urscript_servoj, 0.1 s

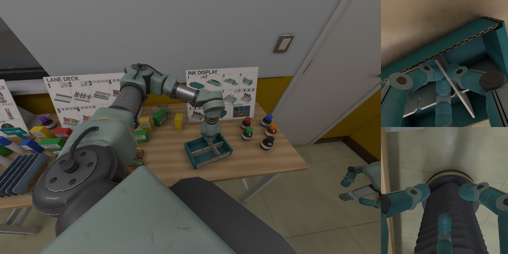R joints 97 49 -95 106 -120 108 -4, 483 -253 989, 0 0 -100, -90 -44 0, 40, tips 0 -28 147, 24 14 146, -24 14 147. L joints 89 49 -104 116 -125 88 18, 448 222 885, 5 -4 -100, 91 -42 6, 1, tips 0 10 147, 7 -5 146, -5 -5 146. Torso joints 373. Base. Head 39 47. Camera 87 50 1407, 52 43 -73, 64 -77 0
servoj([1.7009, 0.8484, -1.6566, 1.8533, -2.0925, 1.8862, -0.0621]) # right
rq_move(184) # right
set_thumb([0.000, -0.028, 0.147]) # right
set_index([0.024, 0.014, 0.146]) # right
set_middle([-0.024, 0.014, 0.147]) # right
servoj([1.5588, 0.8487, -1.8114, 2.0247, -2.1789, 1.5423, 0.3153]) # left
rq_move(253) # left
set_thumb([0.000, 0.010, 0.147]) # left
set_index([0.007, -0.005, 0.146]) # left
set_middle([-0.005, -0.005, 0.146]) # left
set_torso([0.373])
set_base([0.000, 0.000, 0.0000])
set_head([0.6888, 0.8212])

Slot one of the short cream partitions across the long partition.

set_index([0.024, 0.014, 0.147]) # right
servoj([1.5566, 0.8478, -1.8125, 2.0237, -2.1798, 1.5409, 0.3151]) # left
rq_move(242) # left
set_thumb([0.000, 0.014, 0.146]) # left
set_index([0.008, -0.005, 0.146]) # left
set_middle([-0.009, -0.007, 0.146]) # left
set_base([0.000, 0.000, -0.0003])
set_head([0.6869, 0.8210])
